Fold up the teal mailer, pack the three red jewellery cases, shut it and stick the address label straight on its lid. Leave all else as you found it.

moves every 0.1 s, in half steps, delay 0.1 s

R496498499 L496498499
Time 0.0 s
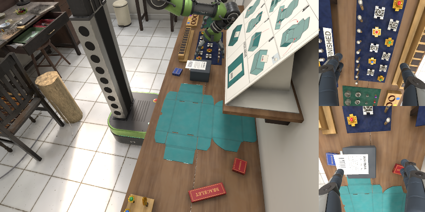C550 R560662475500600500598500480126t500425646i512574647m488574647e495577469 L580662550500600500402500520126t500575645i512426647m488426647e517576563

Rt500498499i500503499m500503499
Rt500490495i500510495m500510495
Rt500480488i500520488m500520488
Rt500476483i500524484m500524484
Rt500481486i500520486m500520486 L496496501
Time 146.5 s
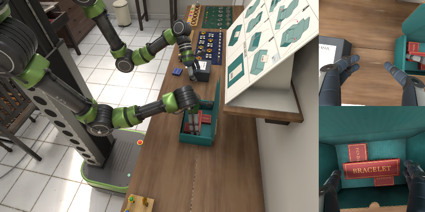C550 R531685382520598495477500403126t500421643i512578644m488578644e432650361 L536665437536593491477500403055t500537645i512464647m488464646e444654464

R498384501
R498404501
hold
R497478499
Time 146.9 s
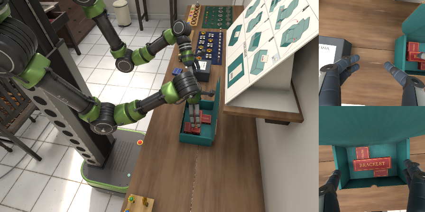C550 R532670382521598495477500403126t500421643i512578644m488578644e436648362 L536665437536593491477500403055t500537645i512464647m488464646e444654464

hold
hold
hold
R493496492501498496500t500507503i500492503m500493503 L507496496496508493500t500498500i500502500m500502500
R489494480499496492500t500510503i500488503m500489503 L516494491491516484500t500488498i500510499m500510499
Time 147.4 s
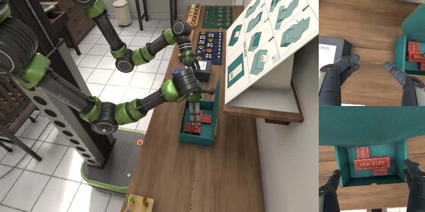C550 R532668382520598495477500403126t500421643i512578644m488578644e437648362 L536665437536593491477500403055t500537645i512464647m488464646e444654464

R481492462500494485500t500510502i500489502 L531492484483526474500t500497500i500503500m500502500
R475490449498492480500t500512500i500487500m500488500 L539490479478534465500t500486497i500512498m500511498
R472490440496492476500t500512500i500489500m500488500 L548488474474540460500t500503501i500499500m500498500
R472488440498492473500t500512500i500489500m500489500 L552486473473544456500
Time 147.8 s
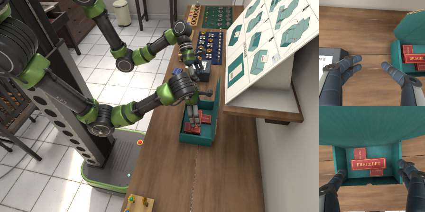C550 R530667377527596495480501402116t500432646i512564647m488566647e432650360 L541664434545587480465496406042t500529644i512470646m488470646e444654465

R472488438498490473500t500512500i500489500m500488500 L553486475471544455500i500495501m500495501
R472488438498490475500t500512500i500489500m500488500 L555488474471544455500m500498501
R470488438496490476500t500512500i500489500m500488500 L555488474471544457500
R472488438496490476500t500512500i500489500m500488500 L552488473473542456500
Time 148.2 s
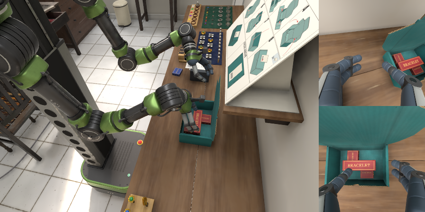C550 R526665367541591496486502401086t500448646i512551647m488551647e423653357 L550662429556569455442494419047t500532645i512469646m488468646e447654467

R472488438496490474500t500512500i500489500m500488500 L545488477478536463500
R472488438498490473500t500512500i500488500m500488500 L536490482482530470500
R470488438498492473500t500504500i500497500m500497500 L522494489489518480500
R470488438498492473500t500514497i500489498m500489498
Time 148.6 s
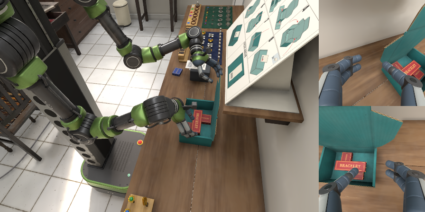C550 R522664357554584497492502400058t500462646i512538647m488537647e414655355 L558660425556550434425498434047t500532645i512468647m488468647e455651468

R472488438496492474500t500503500i500498500m500498500
R472488438496490474500t500514497i500489498m500489498
R476490438498488475500t500496501i500501501m500501501
R483490440498486475500t500496501
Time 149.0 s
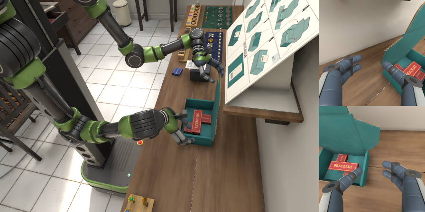C550 R517662347566575499497501400042t500471645i512531646m488531646e406656355 L559660424556546431422500437047t500532645i512468647m488468647e457650468

R495492445500484475500
R508494453500482475500
R522496464501480479500
R535496472502478480500
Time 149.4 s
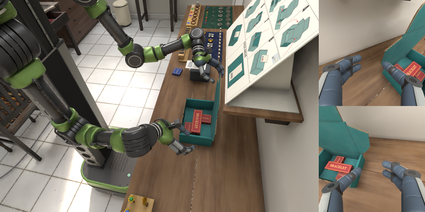C550 R516660338576565505506501400047t500468645i512532647m488532647e404656355 L559660424556546431422500437047t500532645i512468647m488468647e457650468

R544498480503476482500 L498498501
R551498483503474484500
R555500487503474484500
R555500489503472484500
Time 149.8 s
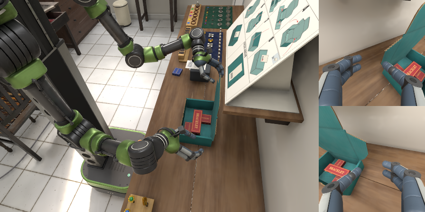C550 R523660334581557517519501402047t500467645i512532647m488532647e411655350 L559660424556546431422500437047t500532645i512468647m488468647e457650468

R555500489503472484500
R555500489504474486500
R548500491503478489500
R538498494501482491500
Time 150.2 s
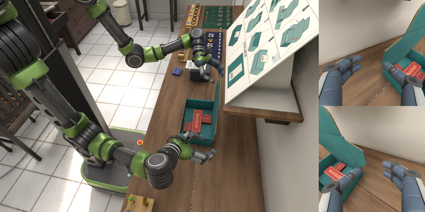C550 R532660333581549530535501406047t500467645i512532647m488532647e421652343 L559660424556546431422500437047t500532645i512468647m488468647e457650468

R522498497
hold
hold
R498498501499500498500
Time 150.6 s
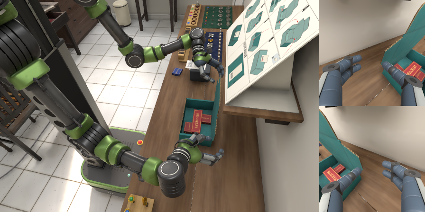C550 R538660332581546537542500409047t500467645i512532647m488532647e427650340 L559660424556546431422500437047t500532645i512468647m488468647e457650468

hold
hold
hold
R505498522 L495498478
R510498545 L490498457
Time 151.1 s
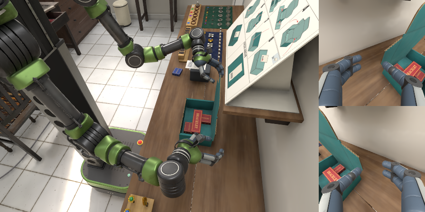C550 R538660332581546537542500409047t500467645i512532647m488532647e427650340 L559660424556546431422500437047t500532645i512468647m488468647e457650468

R516498562 L486498437
R516498568 L486498431
R518498568 L486500429
R515498567502502499500 L485500433
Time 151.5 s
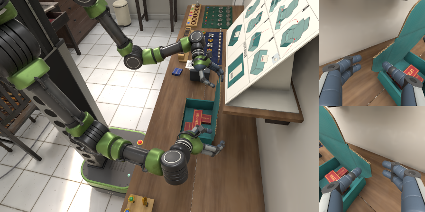C550 R540660341581546537542500409047t500467645i512532647m488532647e427650343 L558660414556546431422500437047t500532645i512468647m488468647e455651466

R508500552501514496500 L484500450497488497500
R498502534501528491500 L484500471493474492500
R490502520502538487500 L481502487490462489500
R486500515503542484500 L481502493489456487500
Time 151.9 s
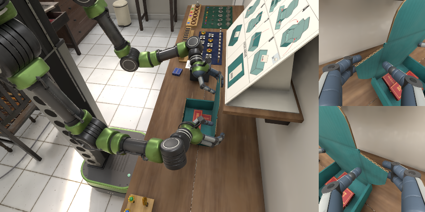C550 R542660349585544530533499406047t500467645i512532647m488532647e423652347 L556660407562543435428501431047t500533645i512468647m488468647e451653463

R485502513503544482500 L482502495491456486500
R485504513503544484500 L482502495492456488500
R487504513501546485500 L481504493492454488500
R487504513502546487500 L481504493493454490500
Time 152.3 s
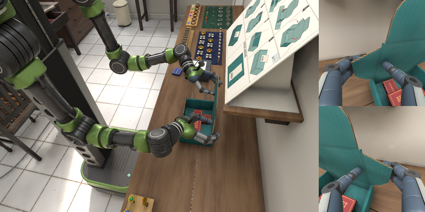C550 R540661351593536509510499400048t500467645i512532647m488533647e411656354 L554661406580536451447501415048t500533645i512468647m488467647e436656464

R486504515501546489500m500498500 L480504492495454491500
R487504517501546491500t500499500 L480504492496454493500
R486504521499548492500m500497499 L477504488496454493500m500503499
R483504526501546491500 L474506485495456491500t500501501m500504499
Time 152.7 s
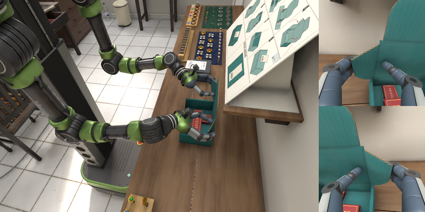C550 R539661352594530484484499401048t500468645i512532647m488534647e400657358 L551661405591531472471501404048t500532645i512468647m488466647e426657465

R477506533499534490500m500496499 L466506479494466489500
R473506540498518488500 L459506476496480487500m500504500
R471510541497496484500 L456510474497502484500t500502500
R472510538494482483500m500495499 L459510477496518482500t500500499m500505500
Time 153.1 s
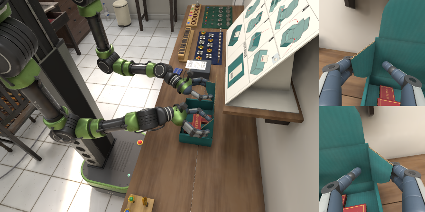C550 R535662357591525468467500406049t500467645i512532647m488534646e393657359 L546662403596524488488500401049t500533646i512468647m488466647e420657467

R481508525496480487500 L470508486498520486500
Lm500506499
Rm500494500 Lm500506499
Lm500506499
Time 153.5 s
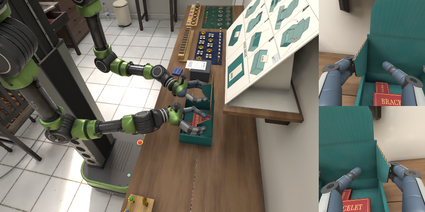C550 R533663361595518476475500403049t500467645i512532647m488533646e389657359 L542663400596517479479500402049t500533645i512468647m488467647e416656470

Rm500494500 Lm500506499
Lt500500501m500506499
Rt500504500i500495500m500497500 Lt500497501i500504500m500503500
R496502499499496498500t500505500i500494500m500499500 L498502501500504500500t500496500i500505500m500501500
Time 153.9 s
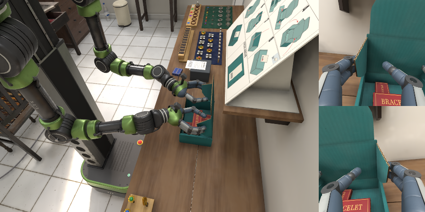C550 R533663361595518476476500403049t500467645i512532647m488533647e389656359 L542663400596517479479500402048t500533645i512468647m488467647e416656470

R495502497499490498500t500505500i500498500m500500499 L497504503499510498500t500495500i500501500m500500499
R494504496499486498500t500505500i500500499m500500499 L496504506499514498500t500495500m500500499
R494504496499486496500t500505500 L496504508499516498500t500495500m500501500
R494504496499486496500t500505500m500500501 L496504508501516497500t500495500m500500501
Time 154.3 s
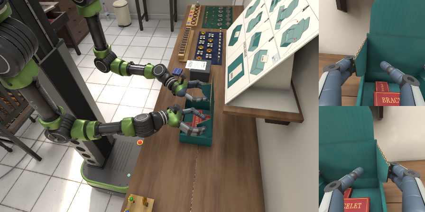C550 R532664361597517481481499402043t500473645i512532647m488534646e388656359 L541664401595516474474500404043t500527646i512468647m488466646e415656470

R494504496499486496500t500505500m500500501 L499502509501514496500t500495500
R494502494499484498500t500505500i500499500 L498502507501514496500t500495500
R494502494499484498500t500505500i500499500m500499500 L498502507499514496500t500495500
Rt500505500 L497502505t500495500
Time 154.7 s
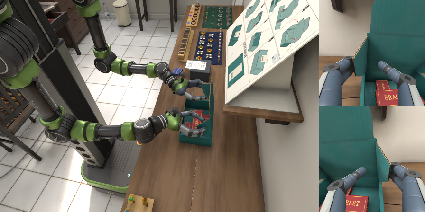C550 R531664360598515489489499401038t500479645i512533647m488535647e389656359 L541664402593515466466501406038t500521646i512468647m488465647e415656469

R495500497499494498500t500505500i500499500 Lt500495500
Rt500505500 L496500501500502500500t500495500
Rt500505500 Lt500495500
Rt500505500 L498498501t500495500m500501499
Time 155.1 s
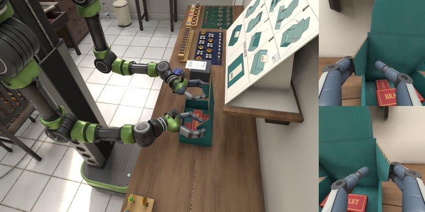C550 R531664359599514493493499400032t500485645i512533647m488535647e389657360 L541665402592514463462501407032t500515646i512468647m488465647e415656469

Rt500505500 L498498501t500495500
Rt500505500 Lt500495500
Rt500505500 Lt500495500
Rt500505500 Lt500495500m500501500
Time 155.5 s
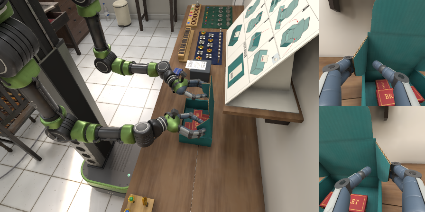C550 R531664359599514493493499400026t500491645i512533647m488535647e389657360 L541665402592514463462501407026t500509646i512468647m488465647e415656469

Rt500506497i500494499m500493499 Lt500494497i500507499m500506499
Rt500514492i500485497m500485497 Lt500486491i500515496m500514497
Rt500521485i500477494m500477494 Lt500479485i500523493m500523494
Rt500519486i500478493m500478493 Lt500480486i500522493m500521494
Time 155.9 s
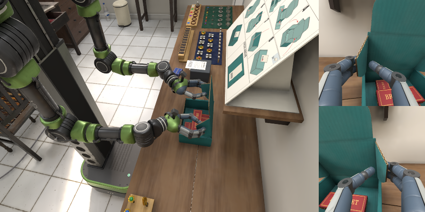C550 R531664359599514493493499400008t500502641i512526646m488528646e389657360 L541664402592514463462501407008t500498640i512474646m488472645e415656469

R499500503t500515491i500481494m500481494 Lt500486492i500519494m500517495
Rt500512494i500482494m500483495 Lt500489494m500515496
Lt500489494i500518494m500516496
Rt500512493i500481494m500482495 Lt500488493i500519494m500517495
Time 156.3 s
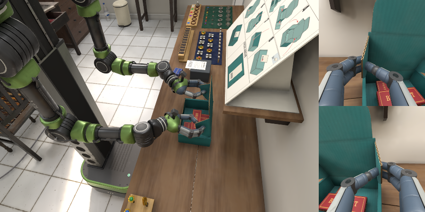C550 R531664359599514492492499400000t500508637i512522645m488523645e389657360 L541664403592514463463501407000t500492637i512478645m488477644e415656469

Rt500513492i500480493m500481494 Li500520494
Lt500487492i500520493m500518494
Li500521493
R498502507 L496502495
R498502513498500501500 L493502490502502499500
R492508520496500501500 L483508487504500499500
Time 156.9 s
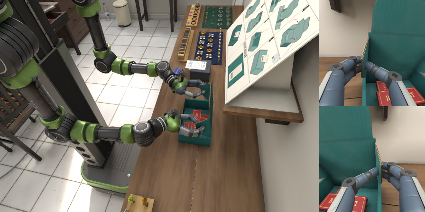C550 R531664359599514492492499400000t500509638i512522645m488523645e389657360 L541664403592514464463501407000t500491638i512478645m488477645e415656469

R483516524494500502500 L475518487506500498500
R476526523492500501500 L468528491508500498500
R471534520492500501500 L467534496510500499500
R472540517490502503500 L468540498510498499500
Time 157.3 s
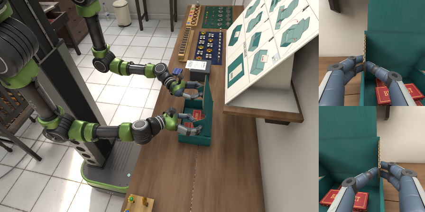C550 R528666362599513490491495401000t500508639i512524645m488523646e387656360 L538666402593513465464505407000t500492639i512477646m488478645e413656470

R473546515491502505500 L470546499508498499500t500485489i500523492m500517494
R478546511493502504500t500515489i500477493 L477546499508496499500
R484540509495502504500 L482540497
R490530509 L488530495
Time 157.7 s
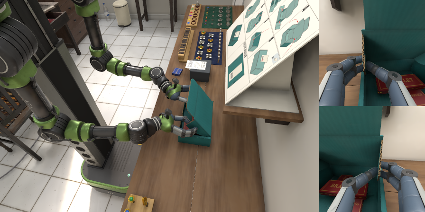C550 R524672363598513487488490401000t500507640i512524645m488521645e382656360 L533672402594513468467510406000t500493639i512477645m488479645e409656472

R496520508t500515488m500484494 L492520496503500503500
hold
hold
hold
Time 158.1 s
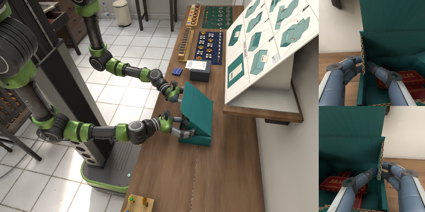C550 R523675363598513485487489401000t500507640i512524645m488521645e381655360 L532675403594513470468511406000t500493639i512476645m488479645e408655473

hold
L501506497t500492494i500512497m500508498
L503504501t500499500i500501500m500501500
L504504505t500502500i500499500m500499500
R502504506499498503500 L505502509t500503500i500498500m500498499
Rt500516488i500479494 L503500510t500504500i500498500m500497499
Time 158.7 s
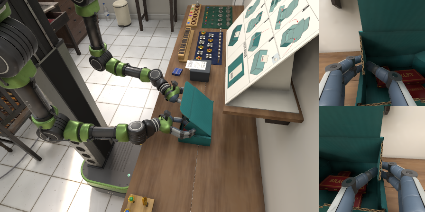C550 R523675363598513486487489401000t500507640i512523645m488521645e381656360 L533675403594514469468511406001t500494640i512474646m488477646e408655473

L504498511t500514502i500493500m500492500
L504498511t500524505i500492501m500491501
L502498512t500523505i500494501m500494502
L487496513t500516503i500500501m500499501
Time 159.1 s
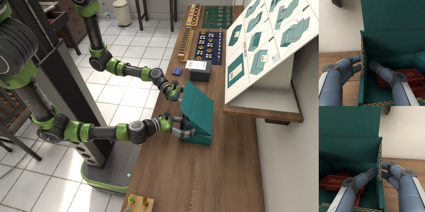C550 R523675364598513486487488402000t500507640i512523645m488521645e381656359 L533675404594515469467511406020t500507642i512468646m488470645e408655472

L469494514t500508501i500504500m500504500
Rt500517487 L446490522t500504501i500506500m500506500
L431482526i500507500m500507500
L428470536495496504500i500507500m500506500
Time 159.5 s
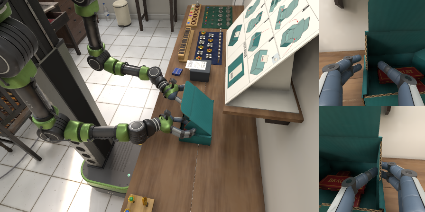C550 R523675364598513486487488402000t500507640i512523645m488521645e381656360 L530675407594515469467511406036t500523645i512469647m488471646e404655474

L434456542492490507500t500501500i500506500
L443444550489486510500
L451438549489484510500
L460444544489486510500m500501500
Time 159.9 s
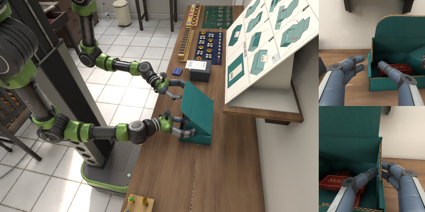C550 R523675364598513486487488401000t500507640i512523645m488521645e381656360 L519669413594517472471507405031t500524646i512476647m488476646e392651479

L469456535492488507500
L480472523
L491486511497496503500
hold
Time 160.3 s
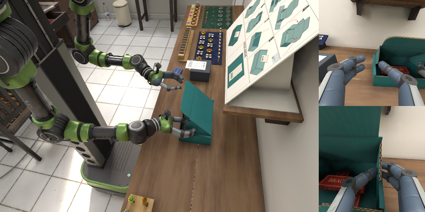C550 R523675364598513486487488401000t500507640i512523645m488521645e381656360 L513661420595520478477501403030t500524646i512477647m488477646e384647481

hold
hold
Rt500517486i500480495
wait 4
L499494498508506493500
L500488494519512488500
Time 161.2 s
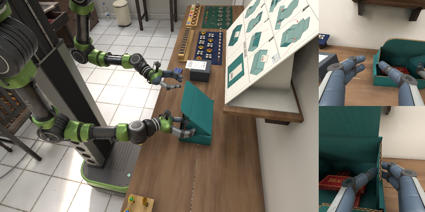C550 R523675364598513486487488402000t500507639i512523645m488521645e381656359 L513660420595521478478500403030t500524646i512477647m488477646e384647481

L500476487531520478500
L501468483541526470500
L502462480548530466500
L501460479552532464500
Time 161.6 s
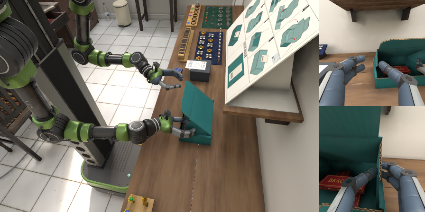C550 R523675364598513486487488402000t500507639i512523645m488521645e381656359 L513657418595515472470516406030t500524646i512477647m488477646e384647480

Rt500518485 L501458479551534463500
L501458479551534463500
L501458479551534463500
L501458479552534464500
